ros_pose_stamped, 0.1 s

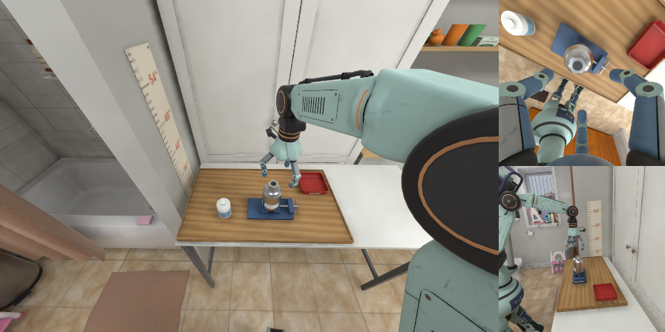R 464 180 1120, 0 0 -100, 16 -99 0, 94, tips 0 -55 147, 47 27 147, -47 27 147. Base. Camera 54 224 1533, 72 12 -69, 16 -99 0
pose: {position: {x: 0.4645, y: 0.1801, z: 1.1202}, orientation: {x: -0.997, y: -0.078, z: 0.000, w: 0.001}}
gripper: {position: 0.0935}
thumb: {thumb_x: 0.0000, thumb_y: -0.0553, thumb_z: 0.1468}
index: {index_x: 0.0471, index_y: 0.0274, index_z: 0.1468}
middle: {middle_x: -0.0471, middle_y: 0.0275, middle_z: 0.1468}
base: {forward: 0.0000, left: 0.0000, turn_left: 0.000}

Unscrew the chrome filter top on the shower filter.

pose: {position: {x: 0.4678, y: 0.1908, z: 1.1122}, orientation: {x: -0.985, y: 0.170, z: 0.000, w: 0.001}}
gripper: {position: 0.0948}
thumb: {thumb_x: 0.0000, thumb_y: -0.0554, thumb_z: 0.1470}
index: {index_x: 0.0480, index_y: 0.0280, index_z: 0.1467}
middle: {middle_x: -0.0480, middle_y: 0.0280, middle_z: 0.1467}
